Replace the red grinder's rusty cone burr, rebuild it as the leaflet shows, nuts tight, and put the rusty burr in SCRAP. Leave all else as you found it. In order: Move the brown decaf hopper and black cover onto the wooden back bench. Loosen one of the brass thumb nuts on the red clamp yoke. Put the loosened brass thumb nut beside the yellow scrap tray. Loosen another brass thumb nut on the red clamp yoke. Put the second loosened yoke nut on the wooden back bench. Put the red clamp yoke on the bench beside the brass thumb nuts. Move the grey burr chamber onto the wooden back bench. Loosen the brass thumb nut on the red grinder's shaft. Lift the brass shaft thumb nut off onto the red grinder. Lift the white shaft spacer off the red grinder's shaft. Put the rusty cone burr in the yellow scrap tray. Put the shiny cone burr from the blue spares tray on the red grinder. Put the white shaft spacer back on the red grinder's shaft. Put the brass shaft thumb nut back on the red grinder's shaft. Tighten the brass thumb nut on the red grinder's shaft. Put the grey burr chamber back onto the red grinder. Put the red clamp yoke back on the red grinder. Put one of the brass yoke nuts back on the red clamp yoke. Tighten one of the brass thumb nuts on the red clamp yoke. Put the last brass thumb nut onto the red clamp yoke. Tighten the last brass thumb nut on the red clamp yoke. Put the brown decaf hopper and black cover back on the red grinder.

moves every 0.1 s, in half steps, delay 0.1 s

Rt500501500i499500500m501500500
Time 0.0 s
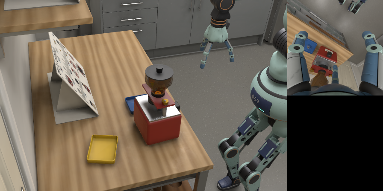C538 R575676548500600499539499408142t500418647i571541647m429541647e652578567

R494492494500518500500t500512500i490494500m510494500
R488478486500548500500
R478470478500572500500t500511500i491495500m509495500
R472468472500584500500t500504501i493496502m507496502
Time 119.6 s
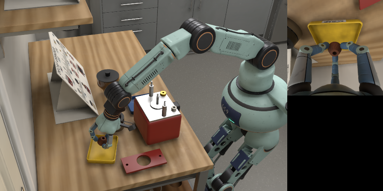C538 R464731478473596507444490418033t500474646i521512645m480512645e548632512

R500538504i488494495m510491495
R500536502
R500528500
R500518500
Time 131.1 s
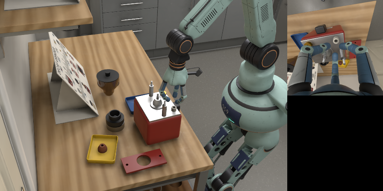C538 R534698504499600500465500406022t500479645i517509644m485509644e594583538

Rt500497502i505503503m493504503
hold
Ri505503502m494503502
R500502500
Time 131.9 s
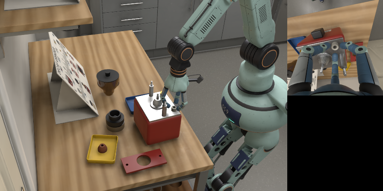C538 R534705503500600500463500407028t500479647i519511647m481511647e591584536

R502516502t500505500i495497500m505497500
Rt500505500i495497500m505497500
R500500500t500505500i495497500m505497500
Rt500502499i496498498m504498498
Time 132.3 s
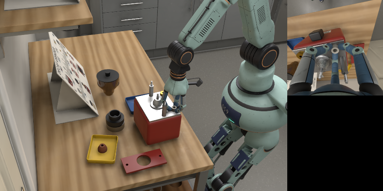C538 R534708503500600500463500407018t500483647i514509647m485508648e589585535

R500500500t500506496i491495494m509495494
R498488500t500510494i486492491m514492491
R496470502500498500500
R488458506500494500500t500510495
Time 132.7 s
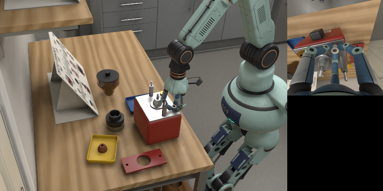C538 R534706503500600500463500407015t500484646i513508646m486507646e590585535

R474452510500490498500
R454440516500486498500
R440432524502484500500
R442444528502488500500
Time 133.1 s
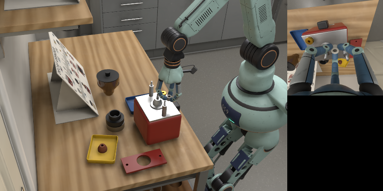C538 R527694506500600499471500404015t500484646i513508646m486507646e592584538

R452466526500492500500
R470498518
R486520508
R496520502
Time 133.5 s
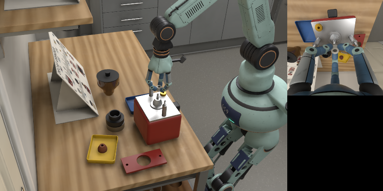C538 R518690511501600499476500403015t500484646i513508646m486507646e589584539

hold
hold
hold
R500508500
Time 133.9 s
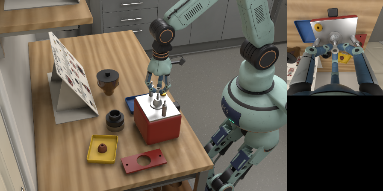C538 R518691511500600500476500403015t500484646i513508646m486507646e588585538

R502514500
R502518500
R500520500
R500524500
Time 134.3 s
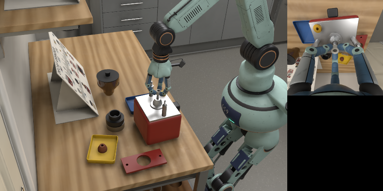C538 R518694511500600500476500403015t500484646i513508646m486507646e587585538

R500526500
R500524500
R500520500
hold
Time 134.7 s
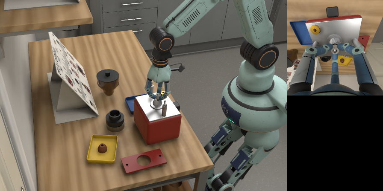C538 R518700511500600500476500403015t500484646i513508646m486507646e585587537

hold
R500500500i488491493m514493493
hold
Rt500507497i491494495m511495495
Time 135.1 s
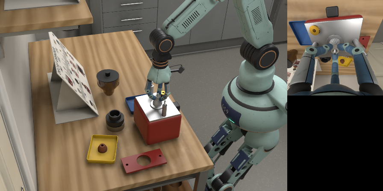C538 R518701511500600500476500403015t500484646i513508646m486507646e584587537

Rt500503499i497498498m503498498
R502498500t500499500i501501500m499500500
Rt500497500i502502500m497501500
Rt500495500i504503500m496502500
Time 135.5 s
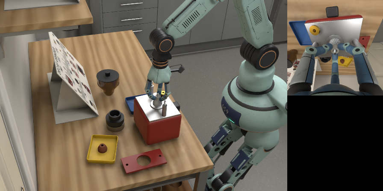C538 R518700511500600500476500403018t500483646i514509646m485508647e584587537

Rt500493500i506504500m494504500
Rt500495500i505503500
Rm497502500
R498498500
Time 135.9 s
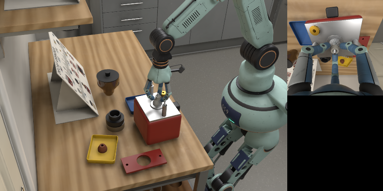C538 R518700511500600500476500403031t500476646i520512646m479512647e584587537

R498480500
R500464502t500498500i502501500m498501500
R504466516
R508482532500496500500
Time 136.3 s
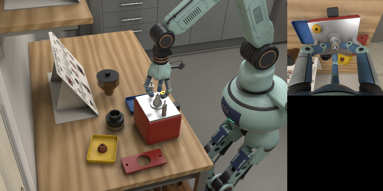C538 R518695512500600500476500403033t500475646i521513646m478512647e586586537

R518504554500472500500
R527524570502448500500
R526532564502446500500
R522530544502458500500
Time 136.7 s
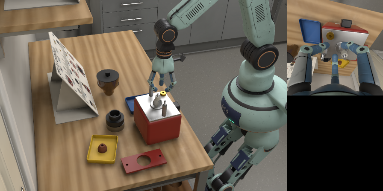C538 R522697524500600500501500400036t500474646i522513646m477513647e590584541

R512518520500476500500
hold
R500500500
hold
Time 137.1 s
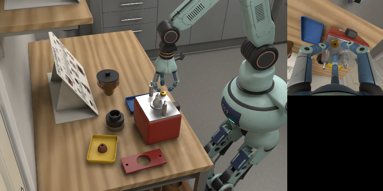C538 R525700528500600499516500401036t500474646i522513646m477513647e591583542

R500504500
R500520500
R500536500t500504500i496497500m505498500
R498540500
R498530500t500504500m505498500
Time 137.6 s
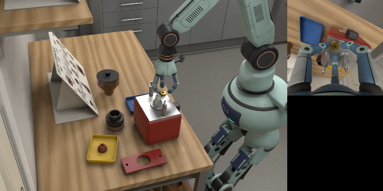C538 R525705528500600500516500401035t500475646i522513646m478513647e588584542

R500516500t500504500i496498500m505497500
Rt500504500i496498500m505497500
Rt500504500i496498500
Rt500499500i501500500m502499500
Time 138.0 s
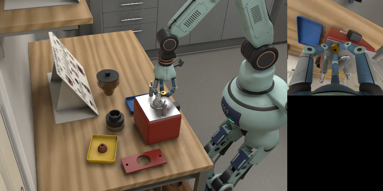C538 R524708528500600500516500401024t500480647i517510647m484510647e586586541

R502500500t500504498i495497497m505497497
R502488500t500508496i490494494m510494494
R500468498t500512495i486492493m514492492
R498450490m512493493
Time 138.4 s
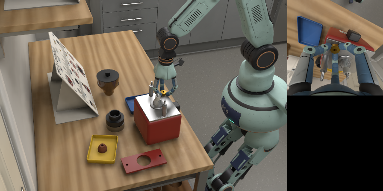C538 R524707528500600500516500401021t500481646i517509646m486509646e587585541

R496444482502496500500
R494446478502478498500
R494454474500454498500
R494462472500426500500
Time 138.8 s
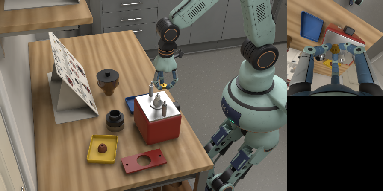C538 R524695524500600500527500404020t500481646i516509646m486509646e592583542

R492470472500408500500
R488476470500402498500
R484482468500400498500
R482488466500400500500
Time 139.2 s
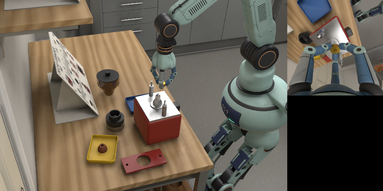C538 R521689517500600500582500442020t500481646i516509646m486509646e593583541

R482496466500402500500
R486512476500428500500
R494526488498456500500
R498518496498478500500
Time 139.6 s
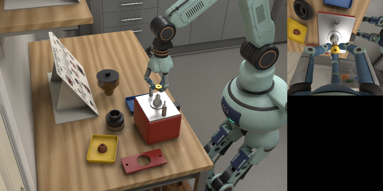C538 R518690511500600500600500500020t500481646i516509646m486509646e589584539

R500506500
hold
hold
R500508500
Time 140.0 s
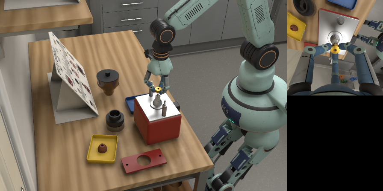C538 R518691511500600500600500506020t500481646i516509646m486509646e588585538

R500518498
R500520498
R500518500
R500510500
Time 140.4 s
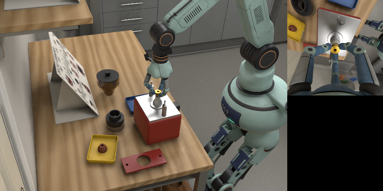C538 R518695511500600500600500506020t500481646i516509646m486509646e587586538

R500504500
hold
hold
R500500500500550500500m511492494
R500500500500600500500
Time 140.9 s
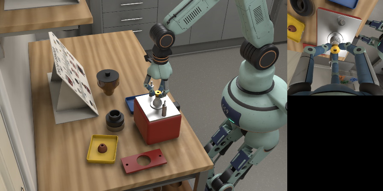C538 R518696511500600500600500506020t500481646i516509646m486509646e586586537

R500500500500620500500
R500500500500620500500
R500500500500620500500
R502500500500620500500
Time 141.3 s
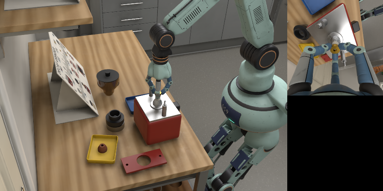C538 R518696511500600500573500432020t500481646i516509646m486508646e586586537

R502500500500620500500
R502500500500622500500
R502500500500620502500
R502500500500620502500
